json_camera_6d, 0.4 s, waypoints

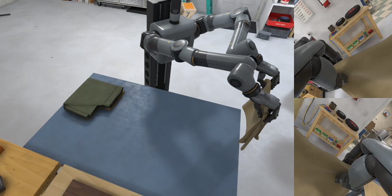R 486 72 808, 22 77 60, 88 11 -46, 2, tips 17 32 123, 24 50 125, 6 51 126, -13 47 121. L 569 -51 934, 23 76 60, -89 -9 45, 3, tips 13 -38 122, 24 -57 125, 6 -58 125, -13 -51 121. Base. Camera 1701, 0 -72 -70
{"right": {"position": [0.486, 0.072, 0.808], "rotation": [0.423, -0.624, 0.657, 0.880, 0.109, -0.463], "gripper": 0.002, "thumb": [0.017, 0.032, 0.123], "index": [0.024, 0.050, 0.125], "middle": [0.006, 0.051, 0.126], "ring": [-0.013, 0.047, 0.121]}, "left": {"position": [0.569, -0.051, 0.934], "rotation": [-0.399, 0.640, -0.657, -0.887, -0.086, 0.455], "gripper": 0.003, "thumb": [0.013, -0.038, 0.122], "index": [0.024, -0.057, 0.125], "middle": [0.006, -0.058, 0.125], "ring": [-0.013, -0.051, 0.121]}, "base": [0.000, 0.000, 0.000]}

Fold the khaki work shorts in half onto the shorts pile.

{"right": {"position": [0.487, 0.070, 0.808], "rotation": [0.422, -0.622, 0.659, 0.880, 0.108, -0.462], "gripper": 0.000, "thumb": [0.022, 0.072, 0.103], "index": [0.022, 0.025, 0.111], "middle": [0.006, 0.035, 0.117], "ring": [-0.013, 0.047, 0.121]}, "left": {"position": [0.569, -0.053, 0.935], "rotation": [-0.399, 0.639, -0.658, -0.887, -0.086, 0.454], "gripper": 0.000, "thumb": [0.022, -0.074, 0.103], "index": [0.022, -0.033, 0.113], "middle": [0.006, -0.045, 0.118], "ring": [-0.012, -0.045, 0.118]}, "base": [0.000, 0.000, 0.244]}
